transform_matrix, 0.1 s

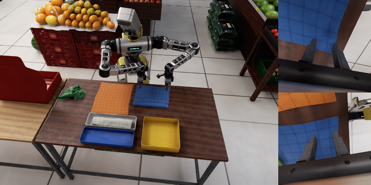R 285 25 32, 0 -1 -100, -97 24 0, 37. L 339 244 31, 1 0 -100, -97 24 0, 36. Base. Camera 1439 -166 1159, -68 11 -72, 15 99 0
right matrix: -0.244 -0.970 0.002 0.285 -0.970 0.244 -0.007 0.025 0.006 -0.003 -1.000 0.032; gripper: 0.037
left matrix: -0.237 -0.972 0.005 0.339 -0.972 0.237 0.001 0.244 -0.002 -0.005 -1.000 0.031; gripper: 0.036
base: 0.000 0.000 0.000

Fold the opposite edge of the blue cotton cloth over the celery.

right matrix: -0.244 -0.970 0.000 0.280 -0.970 0.244 -0.006 0.027 0.006 -0.001 -1.000 0.019
left matrix: -0.237 -0.972 -0.001 0.334 -0.972 0.237 0.001 0.247 -0.001 0.001 -1.000 0.019
